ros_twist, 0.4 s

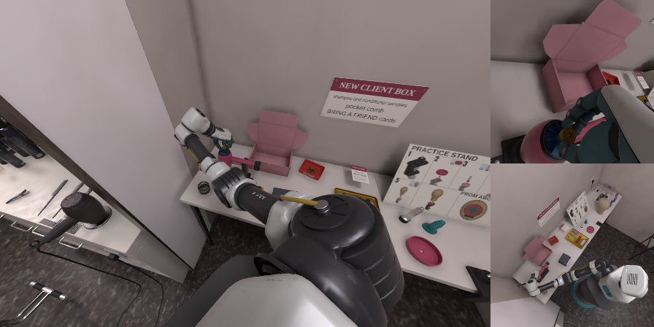R 552 -415 205, 0 0 -100, -28 -96 0, 14, tips 15 32 124, 24 62 125, 6 61 125, -10 43 56, -22 42 51. Base. Head -45 47. Camera 50 -61 738, 48 -48 -73, -71 -71 0

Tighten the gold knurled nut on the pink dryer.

twist: {linear: {x: -0.001, y: -0.002, z: -0.001}, angular: {x: 0.01, y: 0.00, z: 1.60}}
gripper: {position: 0.025}
thumb: {thumb_x: -0.003, thumb_y: -0.028, thumb_z: 0.004}
index: {index_x: 0.002, index_y: 0.019, index_z: 0.003}
middle: {middle_x: 0.000, middle_y: 0.021, middle_z: 0.003}
ring: {ring_x: 0.000, ring_y: 0.000, ring_z: 0.000}
little: {little_x: 0.000, little_y: 0.000, little_z: 0.000}
cmd_vel: {linear: {x: 0.000, y: 0.000}, angular: {z: 0.000}}
head: {pan: 0.00, tilt: 0.00}
